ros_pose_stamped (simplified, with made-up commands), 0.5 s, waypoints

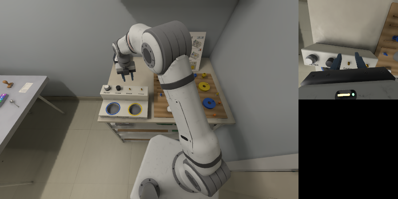R 428 484 159, 0 0 -100, 52 -86 0, 42. Base. Head 20 57. Camera -11 174 717, 51 19 -84, 35 -94 0
pose: {position: {x: 0.4284, y: 0.4837, z: 0.1590}, orientation: {x: 0.963, y: 0.269, z: -0.002, w: 0.002}}
gripper: {position: 0.0420}
base: {forward: 0.0000, left: 0.0000, turn_left: 0.000}
head: {pan: 0.352, tilt: 1.002}

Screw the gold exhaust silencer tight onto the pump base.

pose: {position: {x: 0.5820, y: 0.3832, z: 0.1246}, orientation: {x: 0.878, y: 0.479, z: -0.005, w: 0.003}}
base: {forward: -0.0001, left: 0.0000, turn_left: 0.000}
